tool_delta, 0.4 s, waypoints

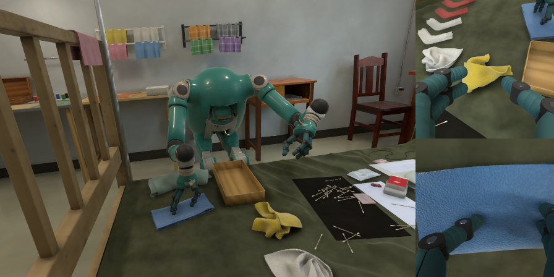R -114 573 842, -1 100 0, -88 -1 -47, 67, tips 0 -10 146, 12 74 147, -12 74 146. L 298 361 831, -61 62 -49, -44 25 86, 42, tips 0 30 146, 12 -29 147, -12 -29 146. Base. Camera 597, -2 32 95, 100 6 0

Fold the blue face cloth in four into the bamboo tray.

R500499503500500500498t500500500i500498499m500495500 L500500500500500500499t500500500i500499500m500499500
